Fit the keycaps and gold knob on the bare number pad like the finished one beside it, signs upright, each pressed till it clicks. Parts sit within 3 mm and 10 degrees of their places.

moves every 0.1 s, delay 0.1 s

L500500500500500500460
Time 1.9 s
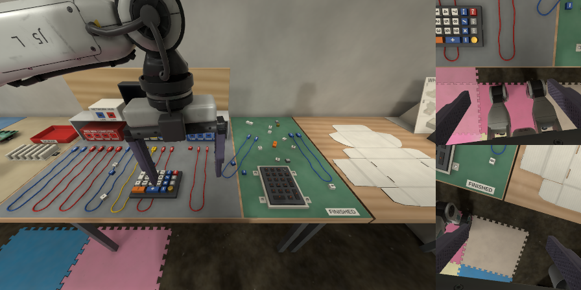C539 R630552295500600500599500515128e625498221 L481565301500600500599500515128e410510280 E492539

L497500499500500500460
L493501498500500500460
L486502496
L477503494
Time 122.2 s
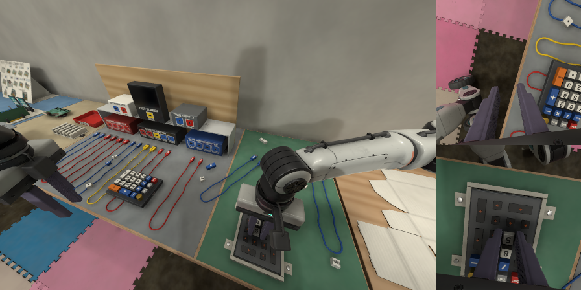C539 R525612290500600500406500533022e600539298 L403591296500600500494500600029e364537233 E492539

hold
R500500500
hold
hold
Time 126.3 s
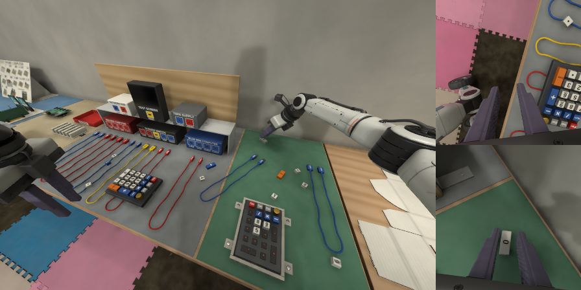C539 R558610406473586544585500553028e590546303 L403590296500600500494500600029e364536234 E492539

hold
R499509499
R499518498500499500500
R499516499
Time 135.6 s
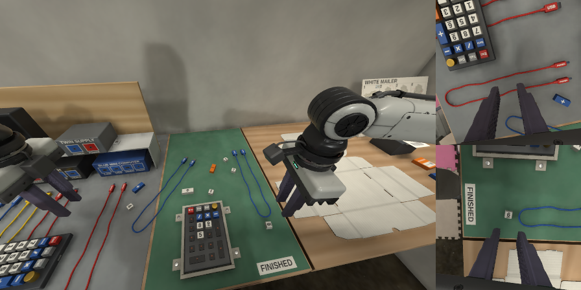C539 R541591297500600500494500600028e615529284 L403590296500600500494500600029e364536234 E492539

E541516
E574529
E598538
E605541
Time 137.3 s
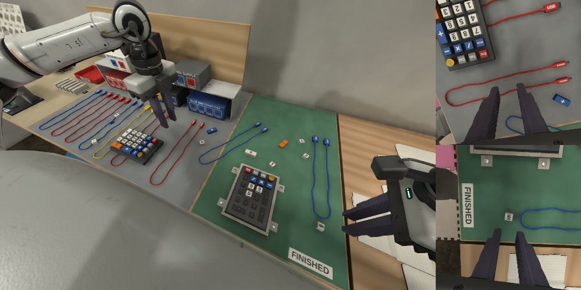C552 R572593265500600500550500586024e627526214 L457585340500600500550500587029e390532309 E525552

R499534499
R499525499
R500515500
R500507500
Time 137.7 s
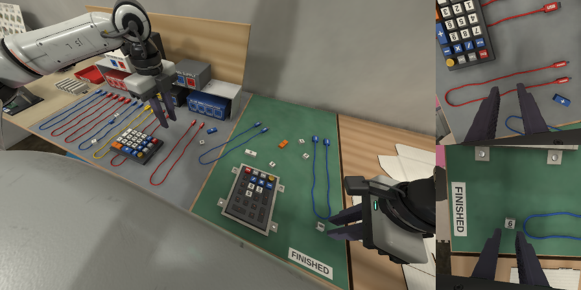C552 R572606265500600500550500586024e627533214 L457585340500600500550500587029e390532309 E525552

R500502500
hold
hold
R501509500
R502517500
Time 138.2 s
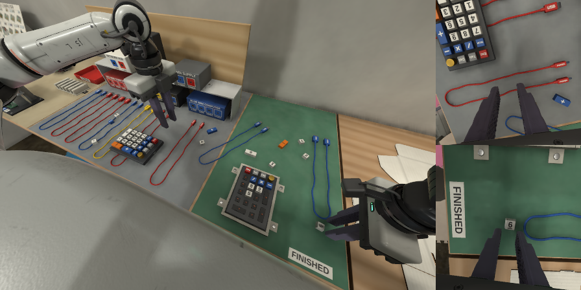C552 R572607265500600500550500586024e627533214 L457585340500600500550500587029e390532309 E525552

R501515500
R500508500
R500503500
hold
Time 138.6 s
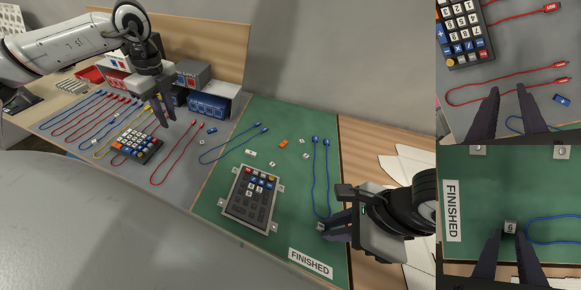C552 R572613265500600500550500586024e627536214 L457585340500600500550500587029e390532309 E525552

hold
hold
R500500500500500500476
hold
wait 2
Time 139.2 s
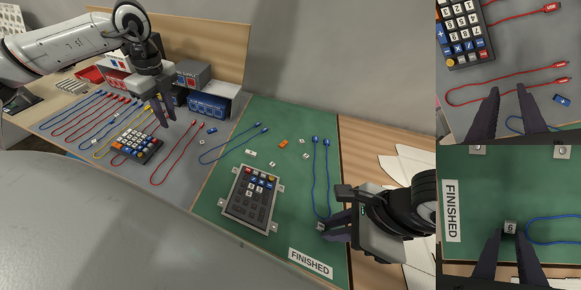C552 R572613265500600500550500586018e627536214 L457585340500600500550500587029e390532309 E525552

hold
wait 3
R500495500e500493501
R499489501e500490502
R493482502500504500500e499493508
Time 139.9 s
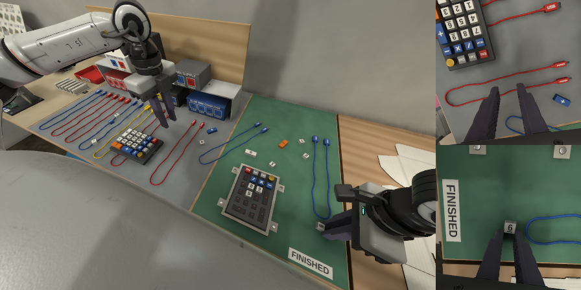C552 R572613265500600500550500586017e627535214 L457585340500600500550500587029e390532309 E525552

R485478504500509500500e496493516
R472479509500517500500e491492534
R458482514500526500500e484490551 Le501500499
R448488518499535500500e474491563
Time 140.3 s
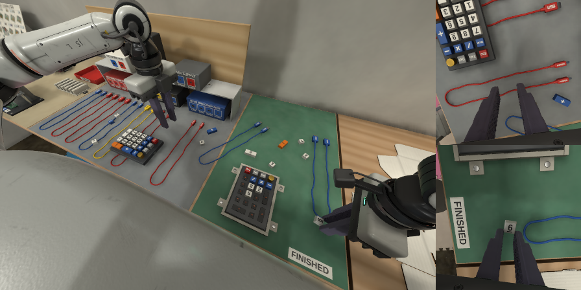C552 R566604267500600501562499578017e626532222 L457585340500600500550500587029e390532309 E525552

R443492519500542501500e466492563
R444495518501546501500
R448499516501547501500
R456503514500541502500
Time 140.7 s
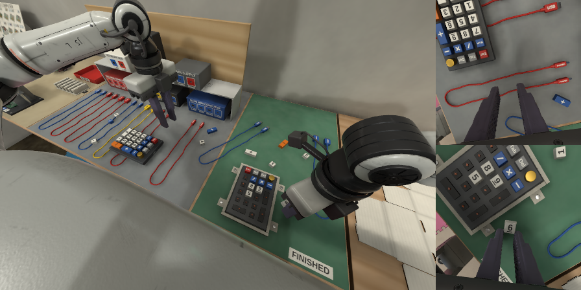C552 R542599275501600500595499530017e612527249 L457585340500600500550500587029e390532309 E525552

R466506512500532502500
R478507508501522501500
R488506504501514500500
R495504501500507501500
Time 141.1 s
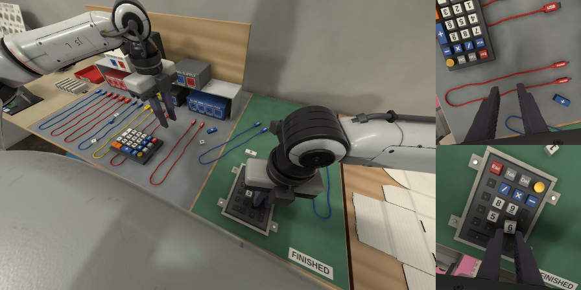C552 R527601280501600500598499481017e599528261 L457585340500600500550500587029e390532309 E525552

hold
hold
hold
R501504501501499499500
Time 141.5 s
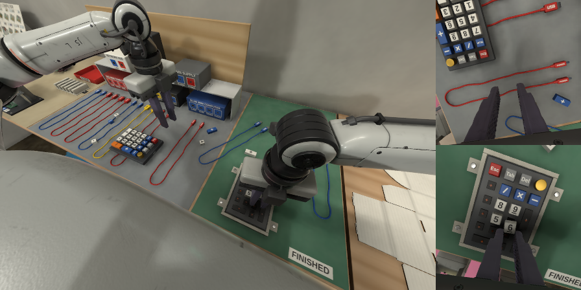C552 R526602280500600500597500475017e599529262 L457585340500600500550500587029e390532309 E525552

R501507501501498499500
R501508500500498500500
R500508500
R500506501
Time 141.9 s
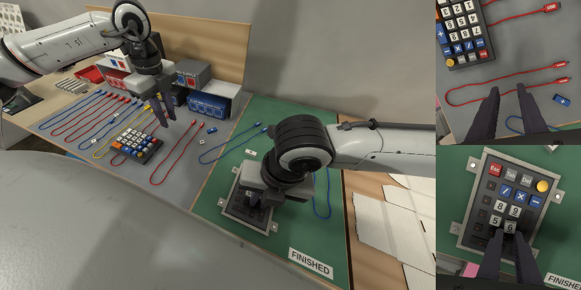C552 R526605280500600500597500477017e598530262 L457585340500600500550500587029e390532309 E525552

R500504500500500500510
R500502500500500500505
hold
R500500500
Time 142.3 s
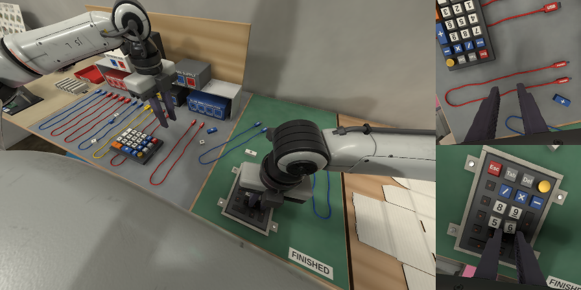C552 R526607280500600500597500478027e598532262 L457585340500600500550500587029e390532309 E525552

hold
hold
hold
hold
R500491500
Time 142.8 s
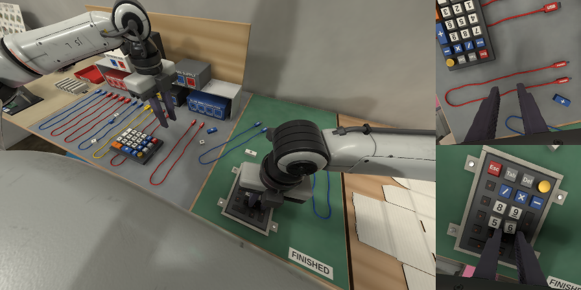C552 R526607280500600500597500477022e598532262 L457585340500600500550500587029e390532309 E525552

R500485501
R502491509
R504500516
R503503511
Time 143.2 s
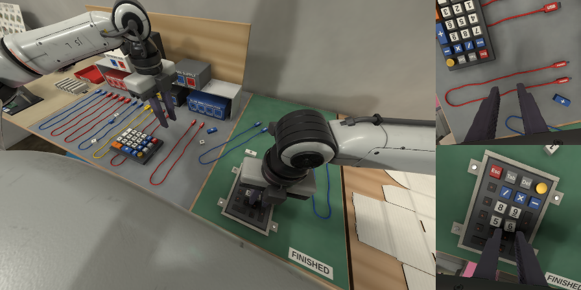C552 R526603281500600500597500478022e599530262 L457585340500600500550500587029e390532309 E525552

R501501504
hold
R500500500500500500486
hold
hold
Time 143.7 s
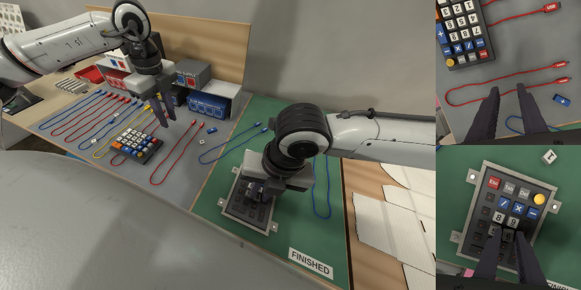C552 R527603285500600500597500478022e598530262 L457585340500600500550500587029e390532309 E525552

hold
hold
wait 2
R500503500
R500505500
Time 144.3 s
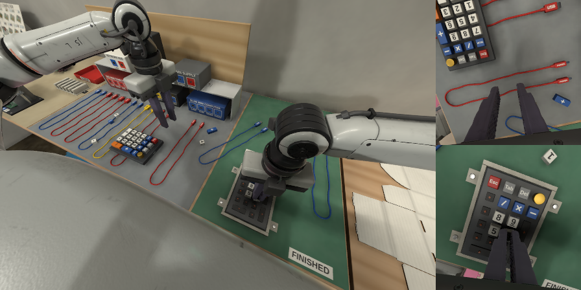C552 R527603285500600500597500478006e598530262 L457585340500600500550500587029e390532309 E525552

R500504500500503500500
R500503500500505500500
R500504500
hold
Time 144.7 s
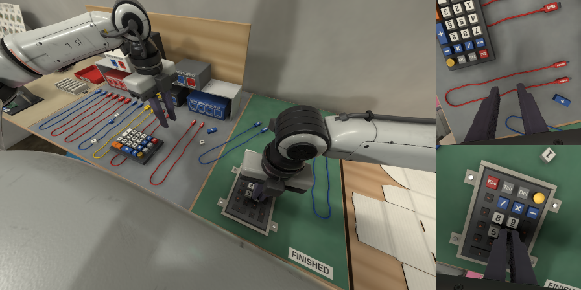C552 R527604285500600500597500475006e598531262 L457585340500600500550500587029e390532309 E525552

R500507500500501500500
R500509500
R500512500e499504501
R500515500e498505501
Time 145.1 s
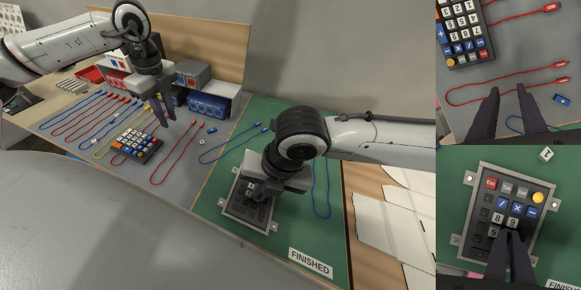C552 R527604285500600501596500473006e598531262 L457585340500600500550500587029e390532309 E525552

Re499507501
hold
hold
hold
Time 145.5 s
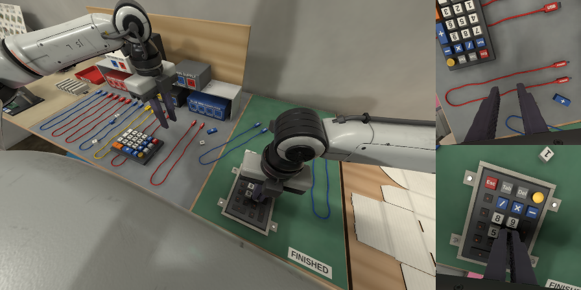C552 R527605285500600501596500473006e598531263 L457585340500600500550500587029e390532310 E525552

R500506500
R500499500
R500497500
hold
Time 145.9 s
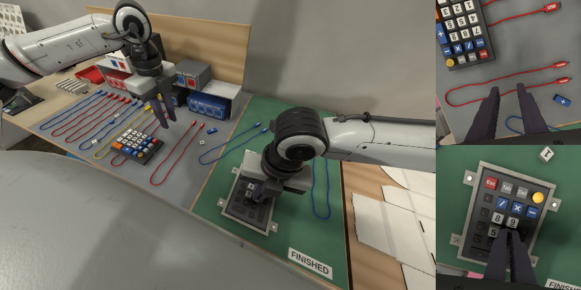C552 R527605285500600500596500473006e598531262 L457585340500600500550500587029e390532309 E525552

R500502500
R500506500
R500508500
R500511500
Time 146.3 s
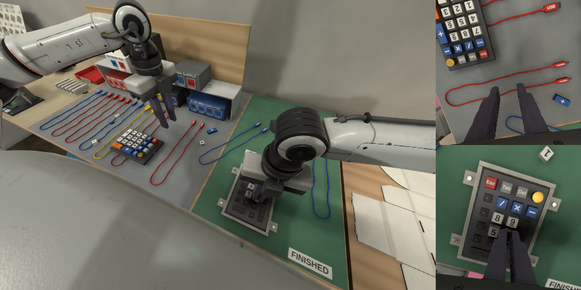C552 R527605285500600500596500473006e598531262 L457585340500600500550500587029e390532309 E525552

R500513500
R500516500
hold
hold
